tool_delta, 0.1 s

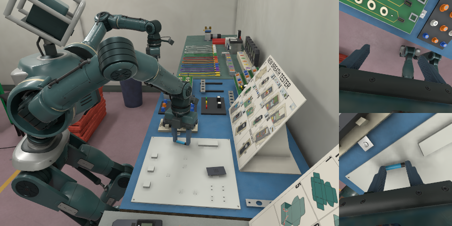R 21 547 768, 0 100 0, 89 0 -45, 44. L -86 421 1221, 0 100 0, 6 0 -100, 110. Base. Camera 567, -2 49 87, 100 5 0

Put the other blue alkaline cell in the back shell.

R501499486500500497497 B500500500
